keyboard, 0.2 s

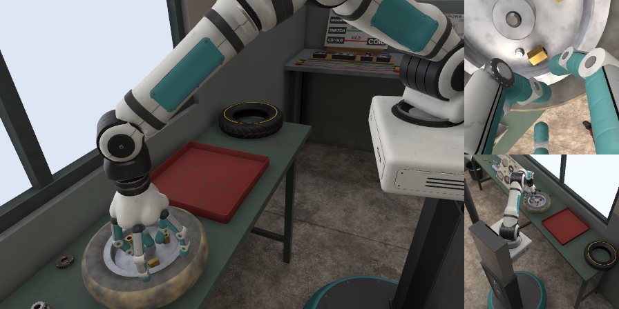R -192 481 464, 0 100 1, 66 0 -75, 77, tips 0 0 132, 23 -7 147, 41 56 148, -42 56 148, -23 -8 147. Base. Camera 611, -3 51 86, 100 6 0

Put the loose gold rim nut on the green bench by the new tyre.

> z22 thumb 0 7 -5 middle 5 6 -2 ring -4 6 -2
